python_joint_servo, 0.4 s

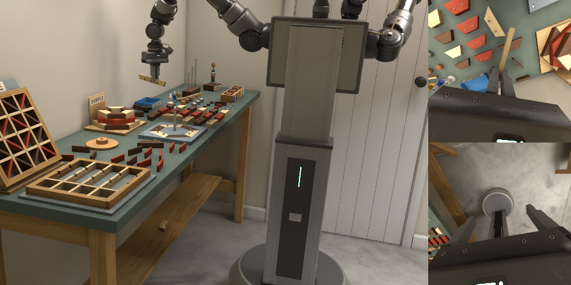R joints 134 21 -99 129 -67 36 -158, 369 -117 303, 0 0 -100, 0 -100 0, 110. L joints 24 141 -89 116 -28 23 134, 37 680 166, -1 0 -100, -81 58 0, 7. Torso joints 772. Base. Camera -1771 -66 505, 92 24 -30, 26 -96 5
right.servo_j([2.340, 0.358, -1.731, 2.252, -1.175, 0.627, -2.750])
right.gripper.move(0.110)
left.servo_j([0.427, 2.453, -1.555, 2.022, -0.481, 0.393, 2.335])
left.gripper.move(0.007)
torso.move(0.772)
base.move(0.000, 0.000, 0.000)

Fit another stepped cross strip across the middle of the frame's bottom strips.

right.servo_j([2.340, 0.359, -1.731, 2.252, -1.176, 0.626, -2.751])
left.servo_j([0.420, 2.461, -1.571, 2.028, -0.450, 0.391, 2.343])
left.gripper.move(0.000)
base.move(-0.087, -0.010, 0.233)
